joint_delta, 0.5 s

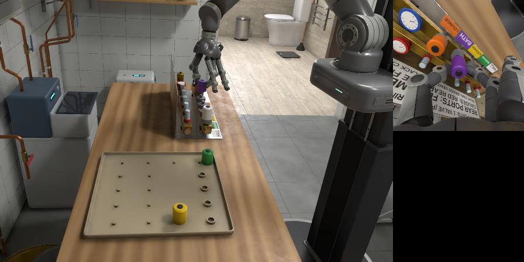R joints 78 47 33 100 -36 49 -168, 429 -419 142, 10 11 -99, -49 87 4, 30, tips 0 -28 175, 30 108 171, 0 26 178, -30 96 176. Torso joints 891. Base. Camera 891 944 677, -28 -84 -47, -96 28 6

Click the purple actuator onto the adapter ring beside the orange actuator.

R508509510504482489516485t500524490i500500500m500463482r500500500 B500500500
